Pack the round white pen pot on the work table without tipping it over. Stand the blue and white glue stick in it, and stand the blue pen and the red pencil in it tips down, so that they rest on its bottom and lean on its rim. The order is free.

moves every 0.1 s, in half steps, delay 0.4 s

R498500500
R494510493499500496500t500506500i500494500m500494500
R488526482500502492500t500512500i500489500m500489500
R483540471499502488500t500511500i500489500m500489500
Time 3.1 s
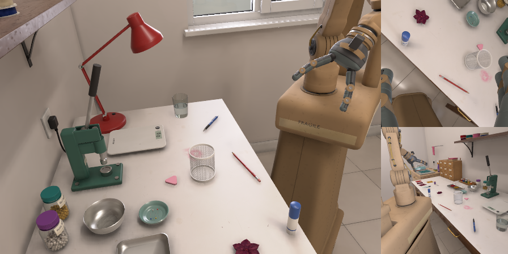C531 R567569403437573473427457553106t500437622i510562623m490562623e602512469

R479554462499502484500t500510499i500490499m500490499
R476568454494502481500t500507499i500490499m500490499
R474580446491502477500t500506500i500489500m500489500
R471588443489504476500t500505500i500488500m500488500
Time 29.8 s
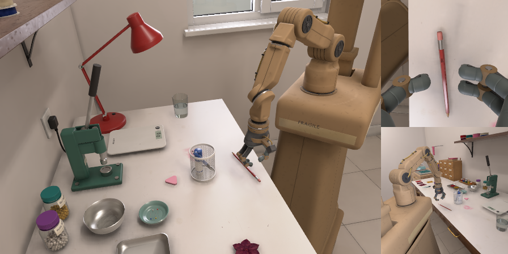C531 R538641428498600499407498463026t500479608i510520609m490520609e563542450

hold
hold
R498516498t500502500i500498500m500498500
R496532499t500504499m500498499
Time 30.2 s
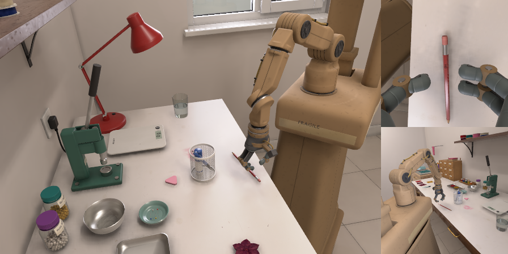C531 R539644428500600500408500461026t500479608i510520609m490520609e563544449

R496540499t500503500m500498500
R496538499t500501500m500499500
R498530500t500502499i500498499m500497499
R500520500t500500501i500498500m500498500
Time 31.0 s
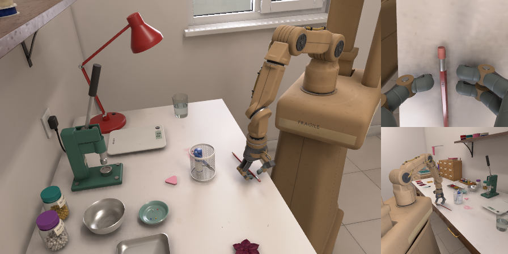C531 R538653428500600500408500461020t500483607i510517609m490517609e560551447

Rt500503501i500496501m500496501
hold
Rt500503501i500496501m500496501
Rt500503500i500495500m500495500
Rt500503500i500495500m500495500
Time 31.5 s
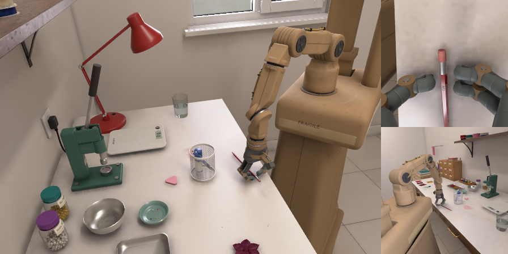C531 R539654428500600500408500461016t500485607i510515608m490514608e560552447

Rt500504500i500495500m500495500
Rt500504500i500495500m500495500
Rt500499500i500497500m500499500
Rt500501498i500498498m500498498
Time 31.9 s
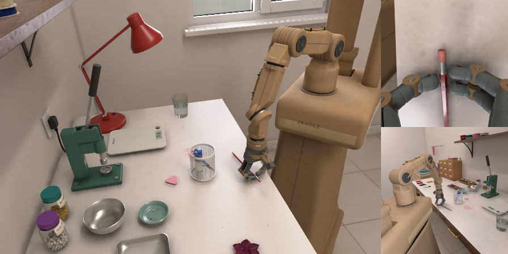C531 R539654428500600500408500461007t500488608i510510609m490509609e560552447

Rt500503497i500497497m500496497
Rt500506496i500496497m500496497
Rt500504497i500498498m500497498
Rt500506497i500496498m500496498
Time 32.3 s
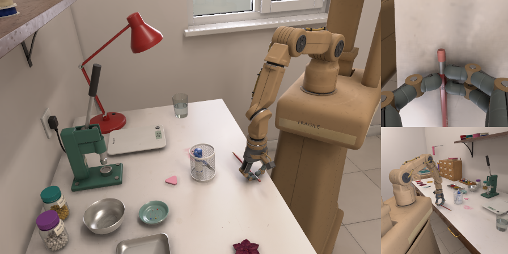C531 R538654428500600500408500461003t500489609i510507610m490507610e560552447

hold
hold
R498480500502500498500
R496458501501500496500
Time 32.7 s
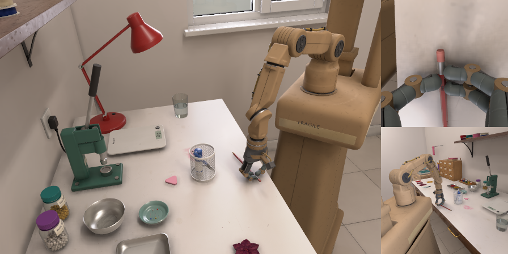C531 R539654428500600500408500461002t500490608i510506609m490506609e560552447

R496438501501500496500
R494424501501500496500
R488408501498502492500
R482396500494504489500
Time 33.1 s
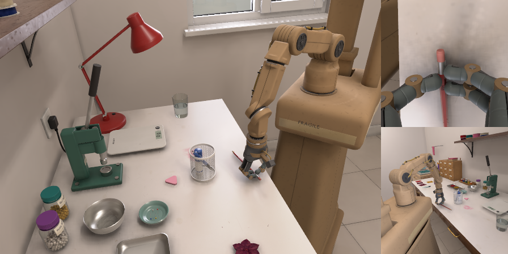C531 R538651428501600500408501461002t500490608i510506609m490506609e560551447

R475388497483508489500
R469388499475510487500
R459392499464510483500
R453400498453510482500
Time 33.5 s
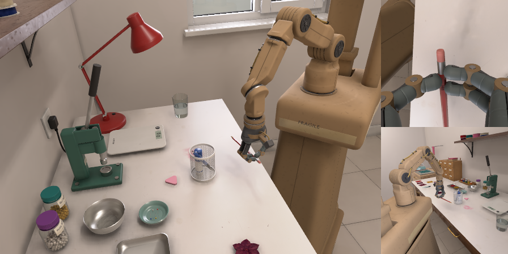C531 R537633428505600499408504462002t500490608i510506609m490506609e563540451

R448418497446508485500
R448436497440506488500
R450452497439506493500
R450464497440506499500
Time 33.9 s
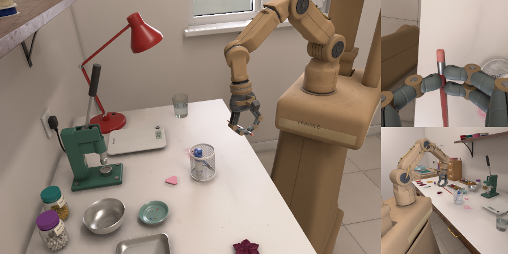C531 R530609427514596476406506468002t500490608i510506609m490506609e564531461

R454476496443506502500
R458484497446506506500
R463494498455508508500
R469502499465508508500
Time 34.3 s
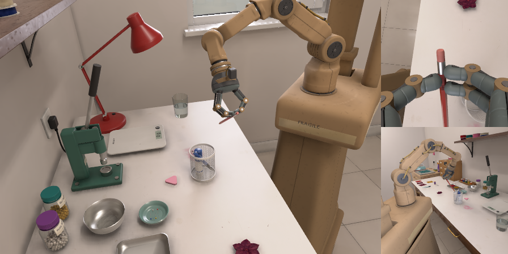C531 R519595425519576438404500471002t500490608i510506609m490506609e558533471

R479510496475506506500
R485514497482506504500
R492510500491504504500
hold
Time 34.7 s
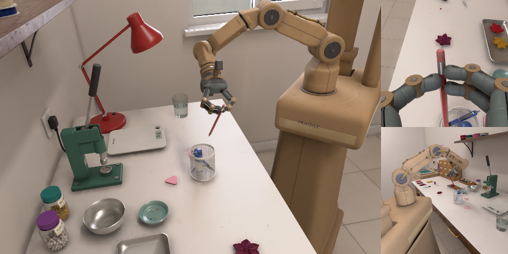C531 R511592424513549414404486478002t500490608i510506609m490506609e552540478

hold
hold
hold
R500502498
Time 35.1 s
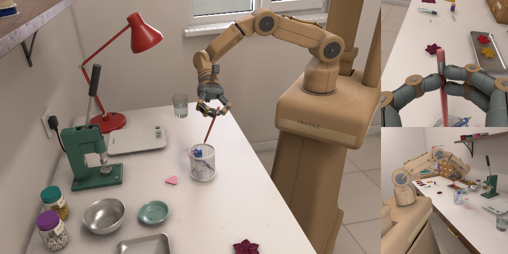C531 R508593424509539408404480483002t500490608i510506609m490506609e549545479

hold
R500500498
hold
R500500500
hold
R498512502
R497534505
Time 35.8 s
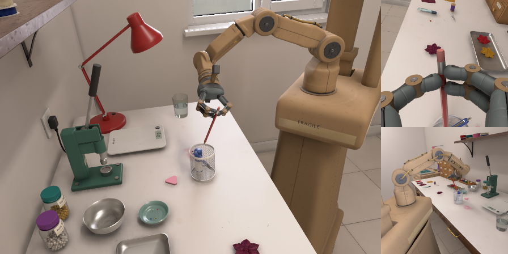C531 R508593424509539408404480483002t500490608i510506609m490506609e549545479

R495556507
R494574510
R492578510
R492576510
R494566510
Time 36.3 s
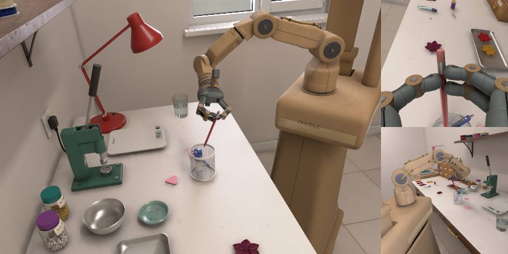C531 R508598424509539408404480483002t500490608i510506609m490506609e548547479

R493550508502500500500t500506495m500496499
R495532503
R498518500
R498508500t500503498i500498499m500498499
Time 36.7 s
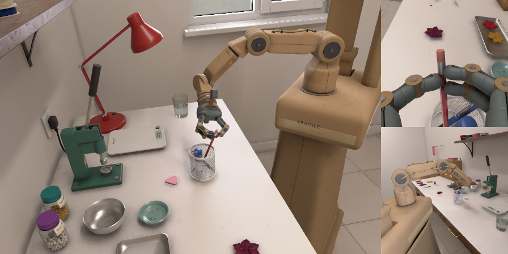C531 R507615427509538408404480482002t500490608i510506609m490506609e545560480

Rt500500501i500499500m500500499
Rt500499500i500501500m500501500
R500500500t500498500i500502500m500502500
Rt500497500i500503500m500503500
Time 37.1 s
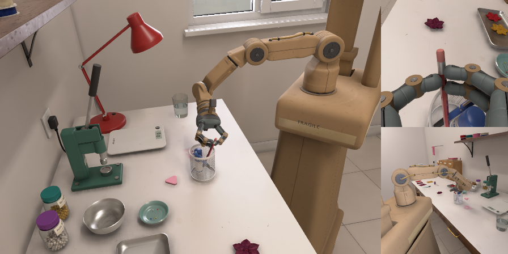C531 R506621427509539408404480482002t500490608i510506609m490506609e544568481

Rt500494500i500507500m500507500
Rt500494500i500509500m500509500
hold
hold
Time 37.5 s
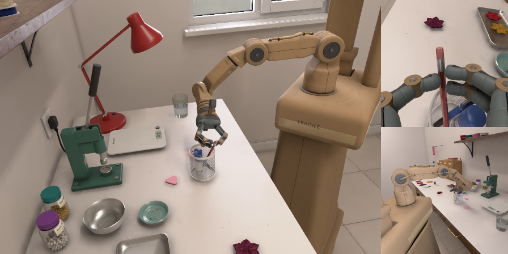C531 R506621428509539408404480482004t500489608i510507609m490507609e544568481

hold
hold
hold
hold
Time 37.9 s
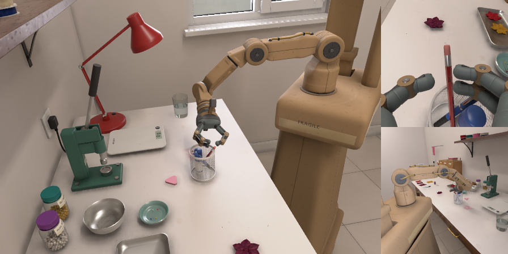C531 R506621428509539408404481482018t500483608i510516609m490515609e544568481

hold
R497488515
R496472529t500498500i500502500m500502500
R495458544t500493500i500507500m500507500
R495446550t500498500i500502500m500502500
R495444550t500494500i500506500m500506500
R495448544t500499500i500501500m500501500
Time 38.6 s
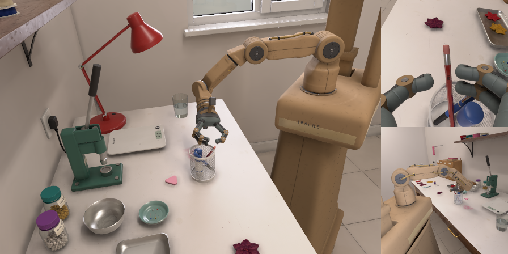C531 R506619430509539408404481482020t500482608i510517609m490517609e544567482

R497458535t500493501i500507500m500507500
R497470523t500490503i500511503m500511503
R498486511t500487507i500513507m500513507
R498496502t500490506i500510506m500510506
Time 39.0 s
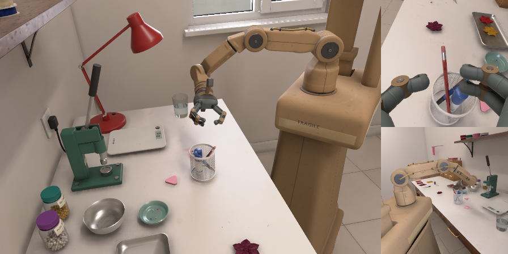C531 R505608441509539408404480483030t500477608i510522609m490522609e545559488

hold
Rm500502501
hold
hold
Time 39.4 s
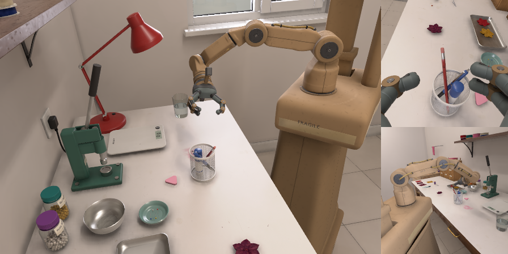C531 R504603445509539408404481482053t500466613i510533614m490533614e546556491

hold
hold
hold
hold
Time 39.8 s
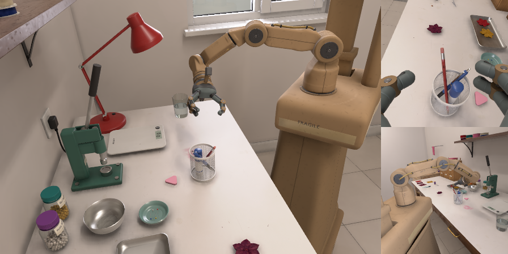C531 R504603445509539408404481482060t500462616i510536616m490536616e546556491

hold
hold
hold
hold
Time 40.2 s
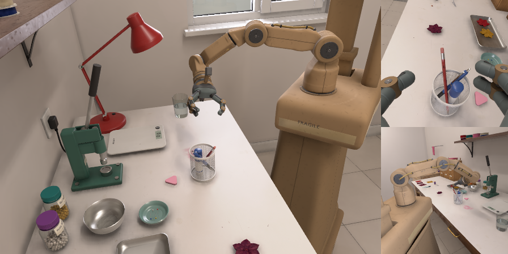C531 R504603445509539408404481482060t500462615i510536616m490536616e546556491

done
